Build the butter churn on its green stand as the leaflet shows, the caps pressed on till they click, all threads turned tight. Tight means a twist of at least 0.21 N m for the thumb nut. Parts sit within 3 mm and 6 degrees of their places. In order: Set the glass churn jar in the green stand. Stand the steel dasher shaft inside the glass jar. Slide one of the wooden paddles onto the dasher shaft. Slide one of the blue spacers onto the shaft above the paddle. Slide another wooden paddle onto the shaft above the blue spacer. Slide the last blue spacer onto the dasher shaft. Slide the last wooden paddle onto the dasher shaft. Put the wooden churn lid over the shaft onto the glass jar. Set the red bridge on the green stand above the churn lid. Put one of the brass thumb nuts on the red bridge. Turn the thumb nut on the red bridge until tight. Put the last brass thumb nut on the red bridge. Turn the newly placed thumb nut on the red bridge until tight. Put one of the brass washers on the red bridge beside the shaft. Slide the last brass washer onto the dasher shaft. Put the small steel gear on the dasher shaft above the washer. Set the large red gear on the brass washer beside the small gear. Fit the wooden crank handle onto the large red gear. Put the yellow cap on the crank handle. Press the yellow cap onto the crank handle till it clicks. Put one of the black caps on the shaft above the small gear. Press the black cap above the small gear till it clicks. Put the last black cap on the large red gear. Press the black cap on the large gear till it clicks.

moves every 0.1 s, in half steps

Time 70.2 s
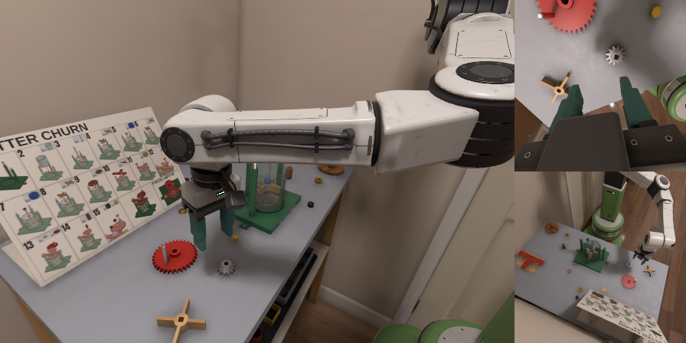C527 R484588346501600500574499568052e561513321

R464550420
R464550420
R466548424
R468544431500502502500
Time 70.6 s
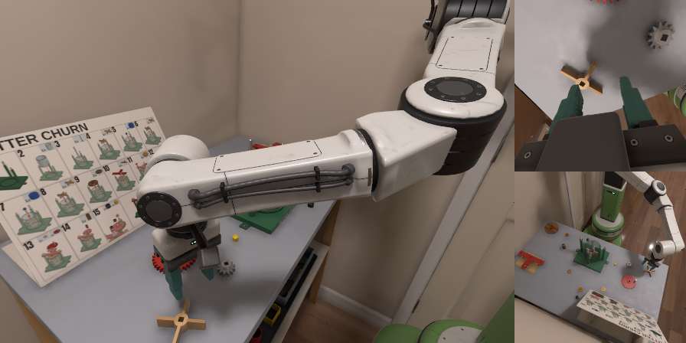C527 R477598330501600500574499568052e557518325

R476532446
R484520466
R491508484
R497502495
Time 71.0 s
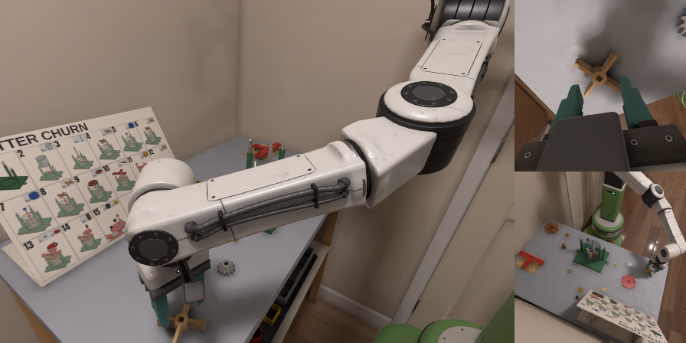C527 R474603322500600500574500567052e552520329

hold
hold
hold
hold
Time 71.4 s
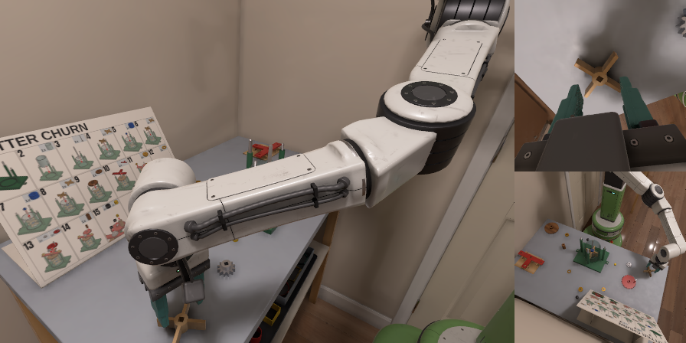C527 R474603322500600500574500567052e552520329

R500516500
R500534500e490508512
R500540500e487512516
R500534498
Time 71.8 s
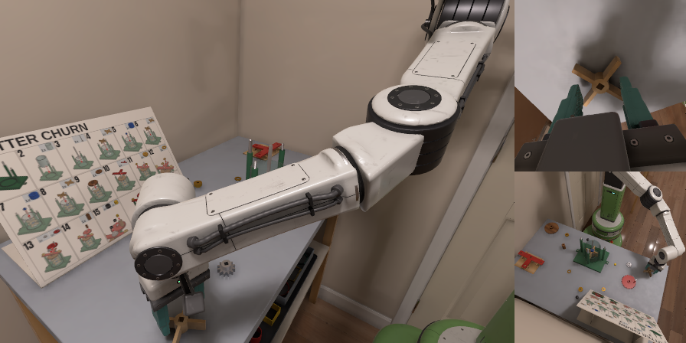C527 R474609322500600500574500567052e551521331

R500522500
hold
hold
R500498500500498500460
